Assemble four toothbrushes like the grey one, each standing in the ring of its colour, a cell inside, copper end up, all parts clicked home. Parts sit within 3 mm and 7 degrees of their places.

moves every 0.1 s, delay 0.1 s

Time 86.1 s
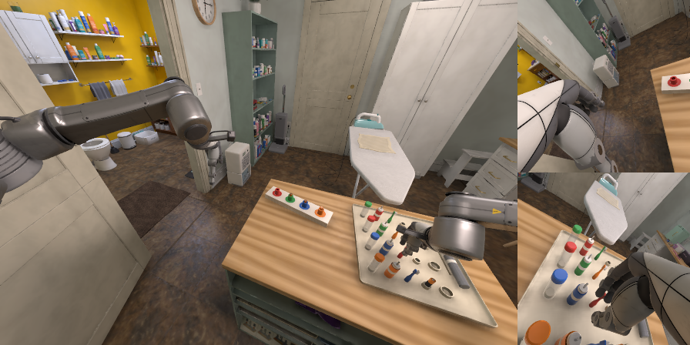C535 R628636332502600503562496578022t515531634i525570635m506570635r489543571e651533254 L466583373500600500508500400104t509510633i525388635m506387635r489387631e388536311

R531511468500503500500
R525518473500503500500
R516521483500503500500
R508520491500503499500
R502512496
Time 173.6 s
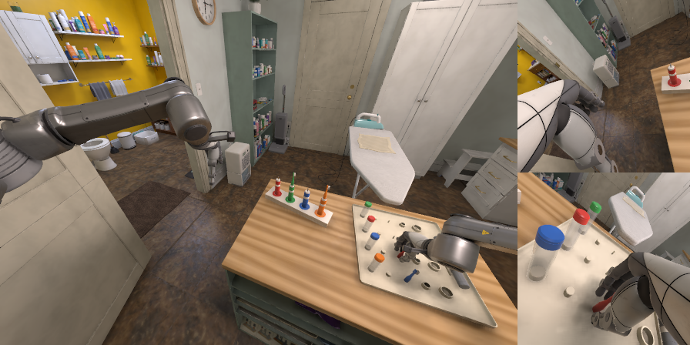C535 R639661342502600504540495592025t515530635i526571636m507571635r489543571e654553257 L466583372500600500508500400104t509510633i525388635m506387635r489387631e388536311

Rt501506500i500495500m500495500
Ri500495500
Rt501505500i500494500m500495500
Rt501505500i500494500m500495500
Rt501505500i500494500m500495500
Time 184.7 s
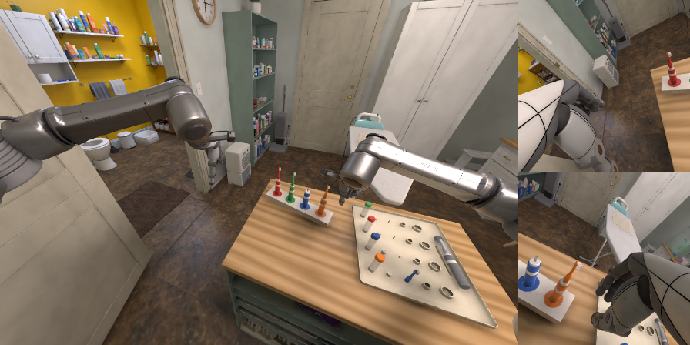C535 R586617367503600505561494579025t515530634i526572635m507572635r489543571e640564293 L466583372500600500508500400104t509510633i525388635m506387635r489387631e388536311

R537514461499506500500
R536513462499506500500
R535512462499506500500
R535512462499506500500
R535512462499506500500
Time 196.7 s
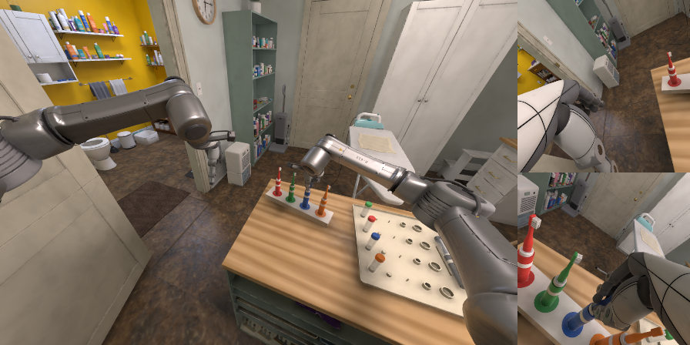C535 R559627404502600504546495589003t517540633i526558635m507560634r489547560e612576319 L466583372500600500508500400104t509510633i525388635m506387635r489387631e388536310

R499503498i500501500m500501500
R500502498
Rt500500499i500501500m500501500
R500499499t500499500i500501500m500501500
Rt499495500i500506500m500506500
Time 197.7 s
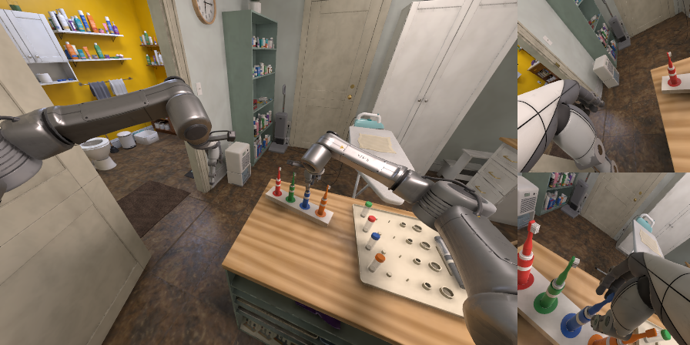C535 R559623404502600504546495589034t514525634i526575635m507575635r489546566e612575319 L466583372500600500508500400104t509510633i525388635m506387635r489387631e388536310

R508454498r500498504
R522461495
R536478493
R546497493e525500480
R550512492499501501500
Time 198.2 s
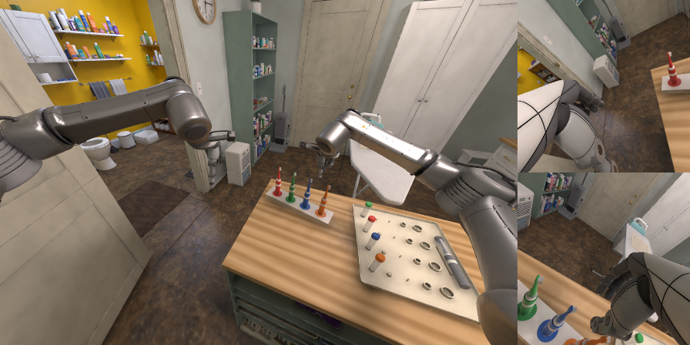C535 R570606402502600504546495589036t514524634i526577635m507577635r489543571e619565317 L466583372500600500508500400104t509510633i525388635m506387635r489387631e389536310

R550519492
R548521492
R547521492
R547521492
R547521492500501500500
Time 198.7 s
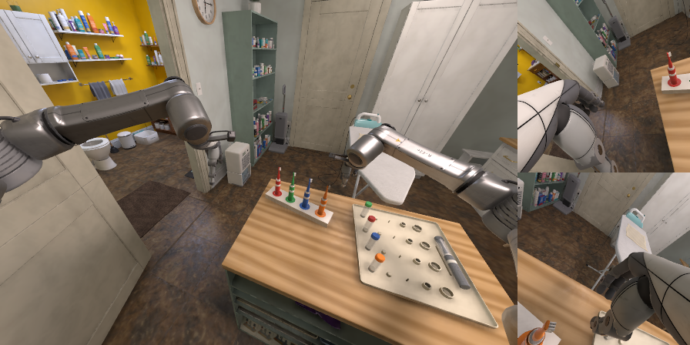C535 R599618398502600503546497589036t514524634i526577635m507577635r489543571e635567300 L466583372500600500508500400104t509510633i525388635m506387635r489387631e388536310

R547521492
R547521492
R544521493500500500500
R539522493
R530523494500501500500e503512492
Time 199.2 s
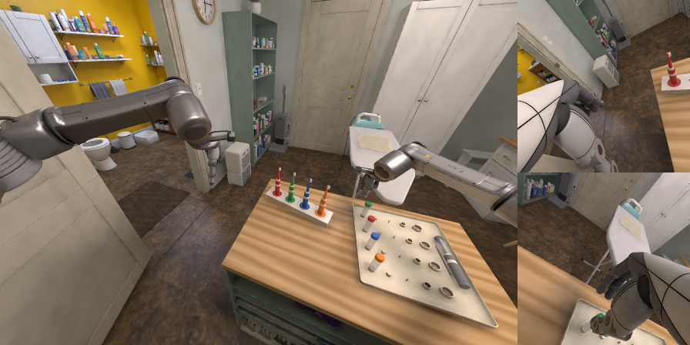C535 R621629395501600502547497588036t514524634i526577635m507577635r489543571e641567291 L466583372500600500508500400104t509510633i525388635m506387635r489387631e388536311

R518522496500501500500
R509516497
hold
R499500499
hold
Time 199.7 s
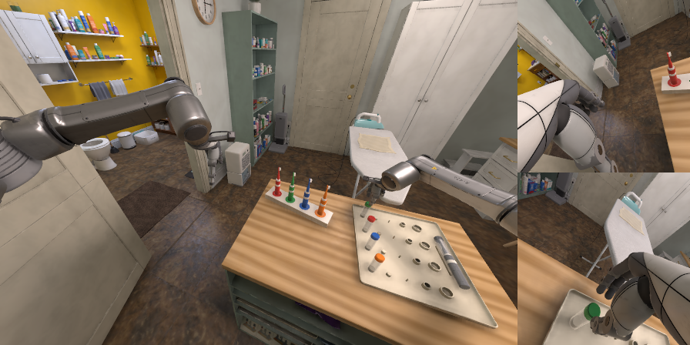C535 R629638394501600502547498588036t514524634i526577635m507577635r489543571e642571287 L466583372500600500508500400104t509510633i525388635m506387635r489387631e388536310

hold
hold
R499512498
R499526498
R499530498
R499524499
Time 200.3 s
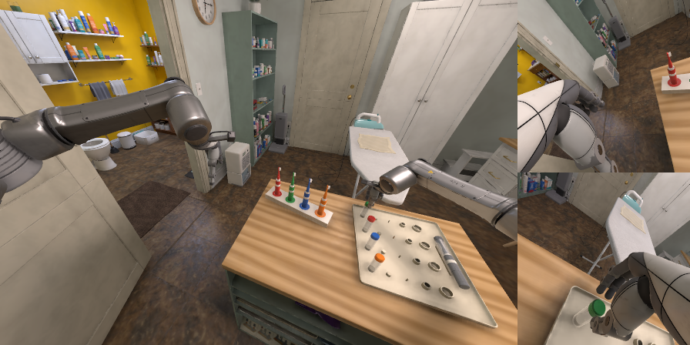C535 R629643394501600502548498588036t514524634i526577635m507577635r489543571e642574288 L466583372500600500508500400104t509510633i525388635m506387635r489387631e388536311

R500513499
R499503498
hold
hold
hold
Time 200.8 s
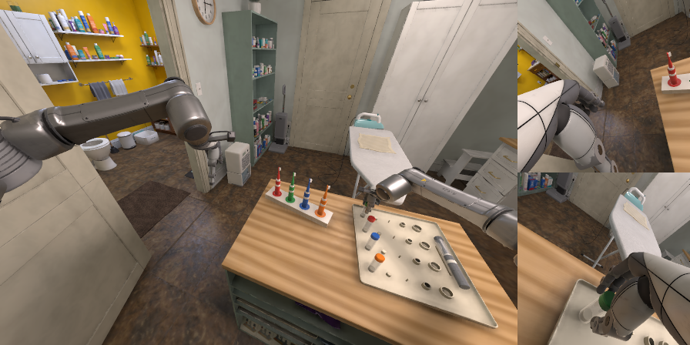C535 R629650394501600502548498588036t514524634i526577635m507577635r489543571e641577288 L466583372500600500508500400104t509510633i525388635m506387635r489387631e388536310

hold
Rt501503500i500497500m500497500
R498498500t501507500i500493500m500494500
Rt502510500i500490500m500491500
Rt502511500i499489500m500490500
Rt500501500i499499500m500499500
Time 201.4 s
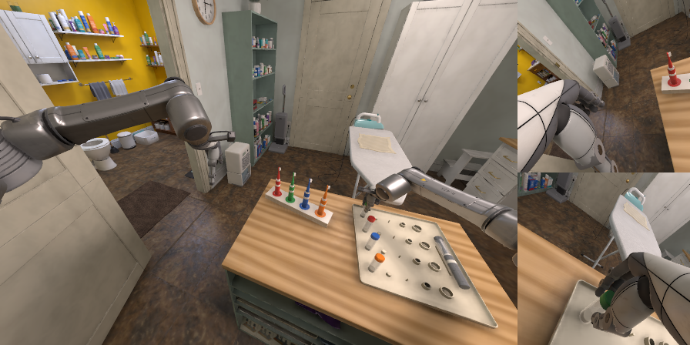C535 R629650394501600502548498588022t515531634i526569636m507570635r489543571e640577289 L466583372500600500508500400104t509510633i525388635m506387635r489387631e388536310

Rt500507498i499499499m500498499r500500498
Rt501514495i499497498m499496497r500500497
Rt501516495i499494498m499493497r500500497
Rt501515496i499491498m499491497r500500497
Rt500511497i499492498m500492497r500500497
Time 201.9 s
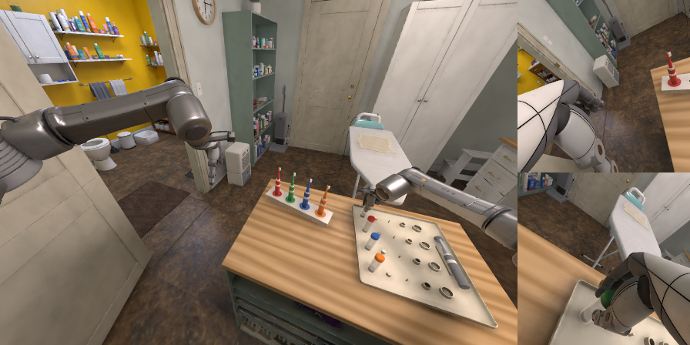C535 R629650394501600502548498588019t516534633i525568635m506570635r489543568e640577289 L466583372500600500508500400104t509510633i525388635m506387635r489387631e388536310

Rt500509498i499494499m500493498r500500497
Rt500510497r500501497
Rt500510497r500501497
Rt500510497m500494498r500501497
R499494499t500511497i500496498r500501497
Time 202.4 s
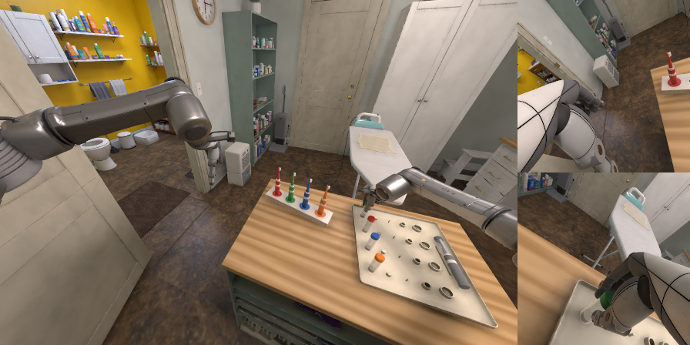C535 R629650394501600502548498588019t516533634i525567636m506569635r489544563e640577289 L466583372500600500508500400104t509510633i525388635m506387635r489387631e388536310

R499485499t500511497
R497474499t499511497r500501498
R493464500t499511497r500502499
R485459502t499511497i499496499
R474460505499499500500t499511497
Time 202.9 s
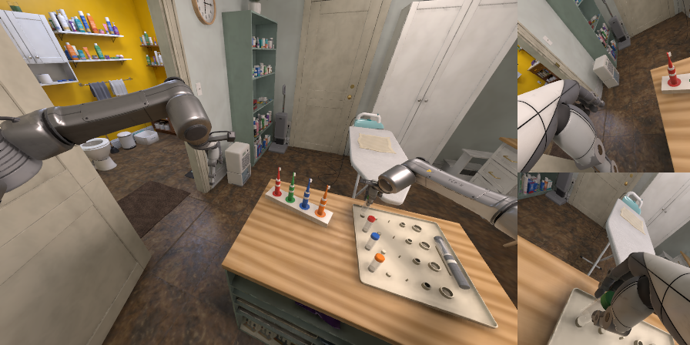C535 R625636395501600502548497588019t516533634i526567635m506569635r489547560e641571289 L466583372500600500508500400104t509510633i525388635m506387635r489387631e388536311

R465463508t499513496i499495499m500493497
R459468510500498500500t500515496i499494499m500492497
R456472510500498500500t500516495i499493498
R455475510500498500500t500516495m500491497
R455475511t499516496e479502527
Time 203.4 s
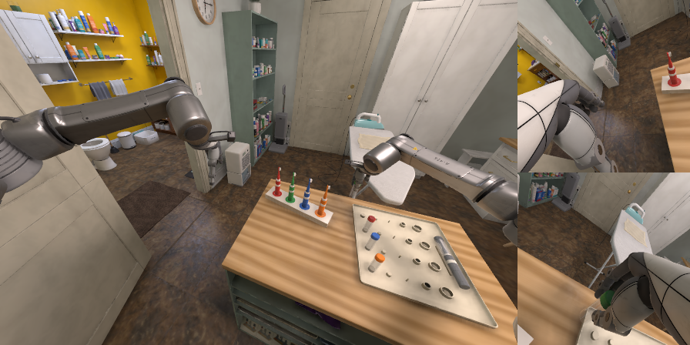C535 R607621400501600502545498589019t516533634i526566635m507569635r489547560e637567296 L466583372500600500508500400104t509510633i525388635m506387635r489387631e388536310

R454475510500498500500t499513496i499495498m500492497e476501529
R453475510t499511497i499496499m500493497e474500529
R454476510500498500500t499513496i499495499m499492497
R454476511500498500500t499512497i499496499m499493498
R454476511t499512497
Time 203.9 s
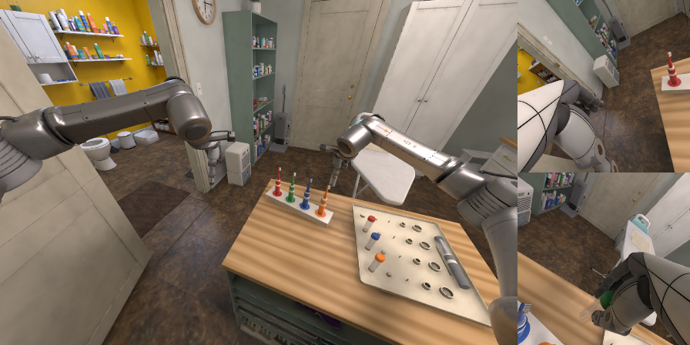C535 R583609406501600502542498591019t516533634i526567635m507569635r489547560e626566310 L466583372500600500508500400104t509510633i525388635m506387635r489387631e388536310

R454476510500498500500t499511497
R454476510t498511497
R454476510500498500500t498511497
R454477510t498511497
R456484510501498500500t498511497
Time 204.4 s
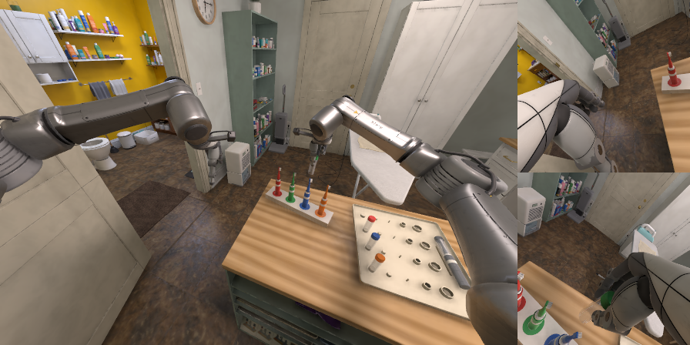C535 R556595413501600501540498592019t516533634i526567635m506569635r489547560e606560326 L466583372500600500508500400104t509510633i525388635m506387635r489387631e388536310

R460495509t498511497e464501518
R470506506t498512497m500493497
R484513503500499500500t498511497
R494512500t498511497
Rt498511497
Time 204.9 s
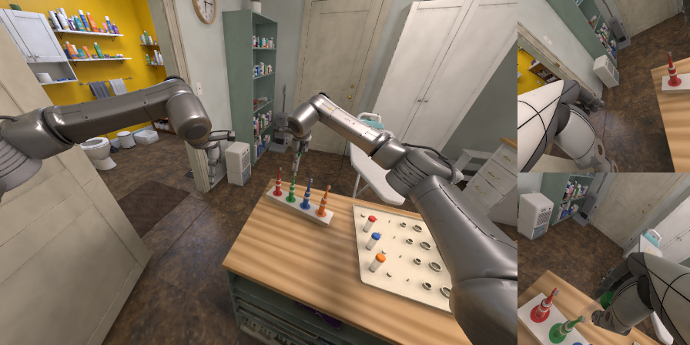C535 R543598416501600501538498593019t516533634i526566635m506569635r489547560e596561330 L466583372500600500508500400104t509510633i525388635m506387635r489387631e389536310

Rt498511497
Rt498511497
Rt497511497
R500500499t497511497
R501502499t497511497i499497499
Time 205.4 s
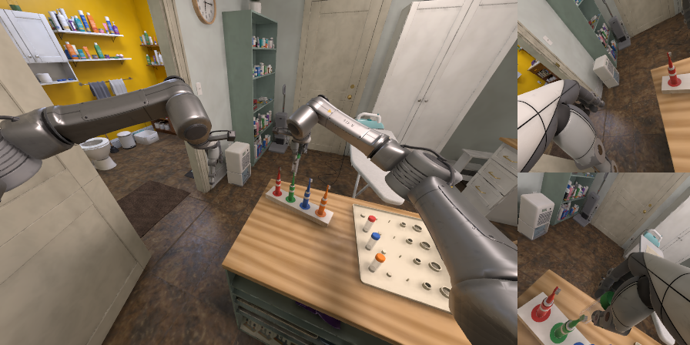C535 R543598416501600502538498593019t516533634i526566635m506569635r489547560e596561331 L466583372500600500508500400104t509510633i525388635m506387635r489387631e388536310

R501504499t497511497
R500506499t497511497
R500511499t497511497
R500517499t497511497
R500523499t497511497
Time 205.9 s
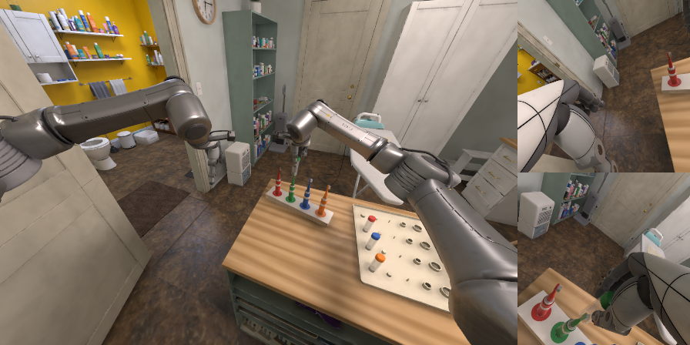C535 R544603417501600502538498593019t516533634i525567635m506569635r489547560e596563330 L466583372500600500508500400104t509510633i525388635m506387635r489387631e388536310

R500529498t497511497
R500530498t496511497
R500525499t496511497e496516499
R500517499t496511497e496514499
R500510498t496511496
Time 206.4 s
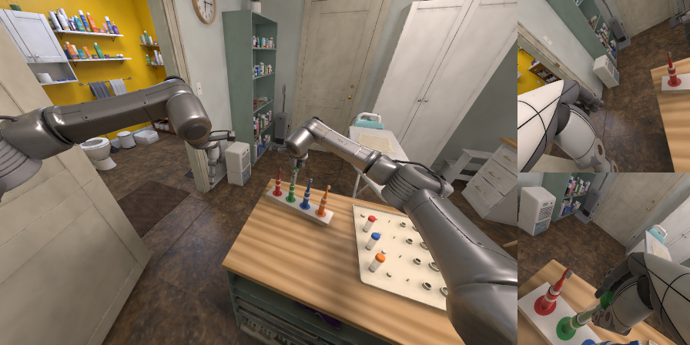C535 R544618417501600502538498593019t516533634i525567635m506569635r489547560e596571329 L466583372500600500508500400104t509510633i525388635m506387635r489387631e388536310

R500505498t496511496
Rt496511497
Rt496511497
Rt496511497
Rt496511497
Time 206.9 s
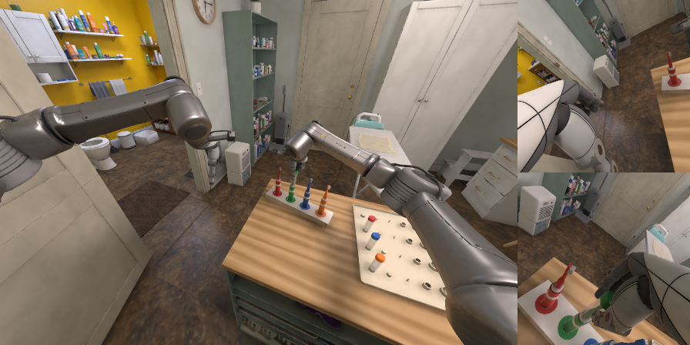C535 R544620417501600502538498593019t516532634i525567635m506569635r489547560e596572329 L466583372500600500508500400104t509510633i525388635m506387635r489387631e388536310

R499500498t496517495i499494498m500491496
R498503498t497522493i499492498m500489495
R498506498t497522493
R499508498t497522493i499492498
R500510498t497524491i499491497m500487495
R501512498t498528489i498490496m500486494
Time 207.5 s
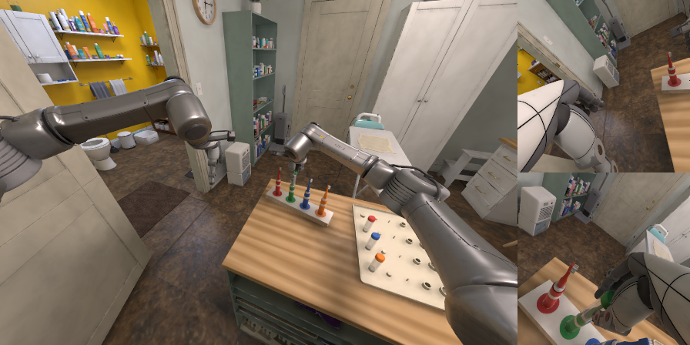C534 R543621417501600503538497593017t516533634i526565635m507568634r489547560e596573330 L466583372500600500508500400104t509510633i525388635m506387635r489387631e389536311

R501512499t498530488i498488496m499484494
R501511499t503530488i497487495m499485495
R501508499t503530488
R502501499t503530488
R502496499t503530488m499485494
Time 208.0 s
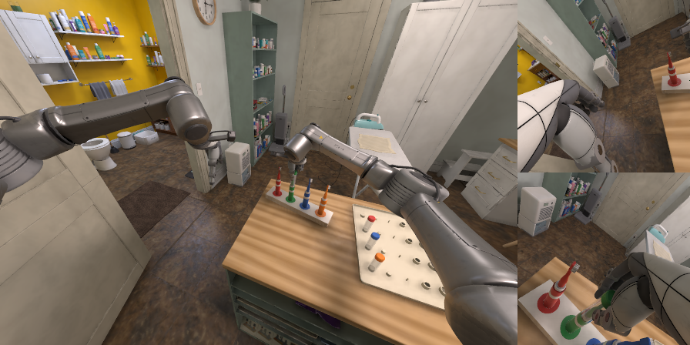C535 R543621417501600502538498593017t516534633i526565635m507569635r489547560e596573330 L466583372500600500508500400104t509510633i525388635m506387635r489387631e389536311

R501493499t503530488
R500491498t503530488
Rt502523492i498490497m500488496
Rt502521493i498491497m500489496
Rt502521493
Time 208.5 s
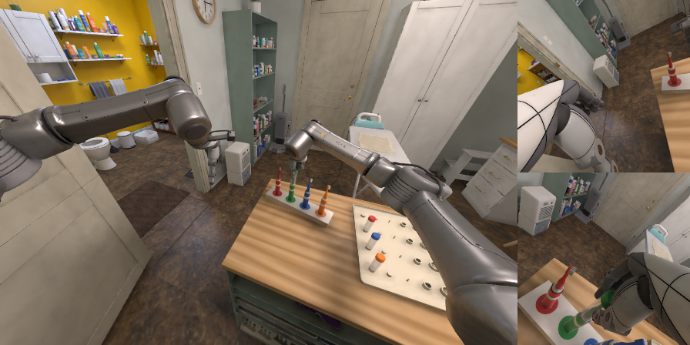C535 R543619416501600502538498593017t516534634i525566635m507569635r489547560e596571329 L466583372500600500508500400104t509510633i525388635m506387635r489387631e388536310

Rt502521493
Rt502521493
Rt502521493
Rt502521493
R500499498t501514496i499494498m500493497
R500502498t500503499i500498499m500498499
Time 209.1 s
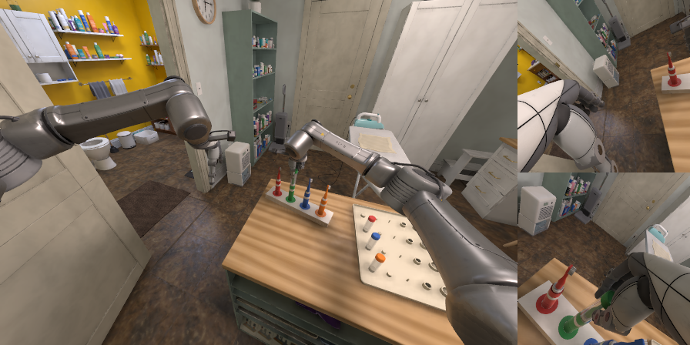C535 R543619416501600502538498593018t516534634i525566635m507569635r489547560e596571329 L466583372500600500508500400104t509510633i525388635m506387635r489387631e388536310

R500504499t500499500i500501500m500501500
R500503499
Ri500501500m500501500
Rt500500499i500501500m500501500
Rt500497500i500504500m500504500
R500497499t499493500i500509500m500508500r500498504
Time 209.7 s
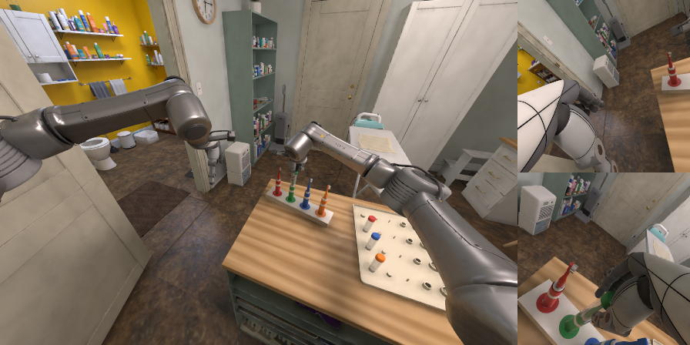C535 R543621416501600502538498593022t515531634i526568635m507572635r489547560e596572329 L466583372500600500508500400104t509510633i525388635m506387635r489387631e388536310

R500493499m500506500r500497507
R499483498i500505500m500502500r500497507
R500472497r500499506
R504461494r500500504e503484501
R511458489r500500503e509485498
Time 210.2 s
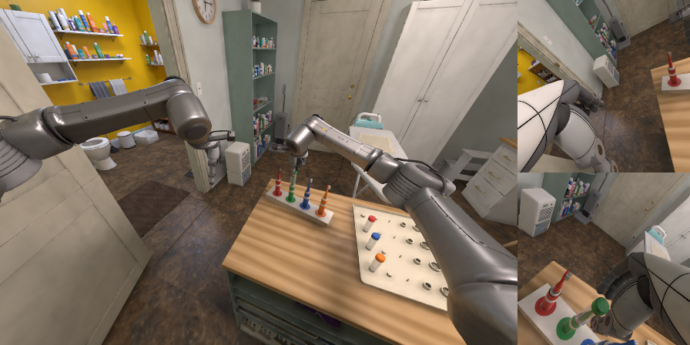C535 R543612416501600502538498593036t514525634i526577635m507577635r489544569e597569329 L466583372500600500508500400104t509510633i525388635m506387635r489387631e388536310

R523469478
R534485469
R539500464r500500501
R539508463499499500500
R538512464
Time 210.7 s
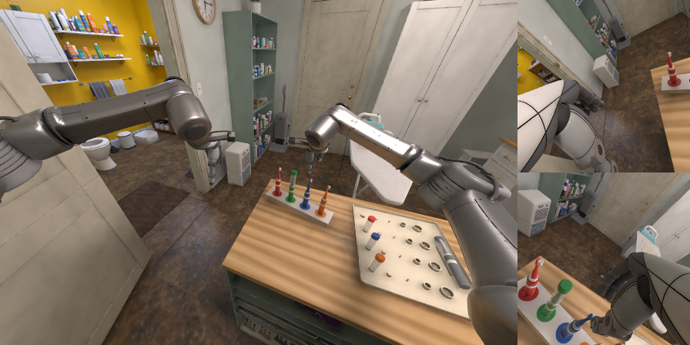C535 R558603402501600503537497593036t514524634i526577635m507577635r489544571e612564322 L466583372500600500508500400104t509510633i525388635m506387635r489387631e388536310

R538513465
R537514464
R538514463
R538514463e531499462
R538514464
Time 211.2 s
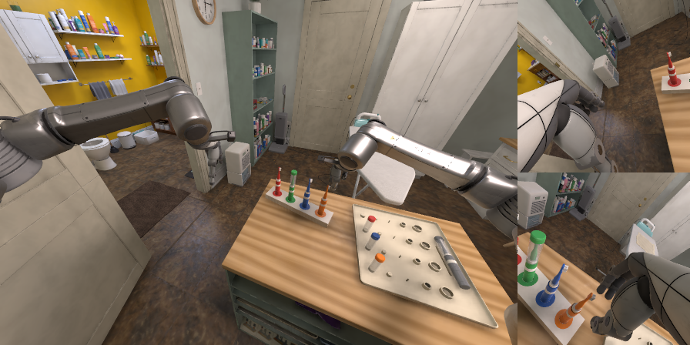C535 R580611382501600502537497593036t514524634i526577635m507577635r489544571e637563298 L466583372500600500508500400104t509510633i525388635m506387635r489387631e388536310

R538514464499499500500
R537513464
R536514465
R536516465
R535520466500500500500
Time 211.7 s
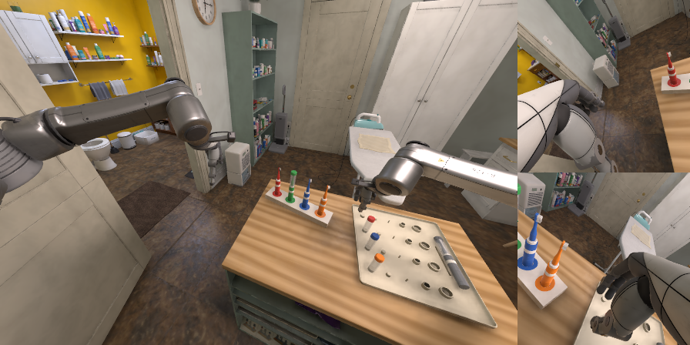C535 R598619365501600502536498593036t514524634i526577635m507577635r489544571e648557279 L466583372500600500508500400104t509510633i525388635m506387635r489387631e388536311

R531524469
R525530475
R518532483
R510528490
R504522495
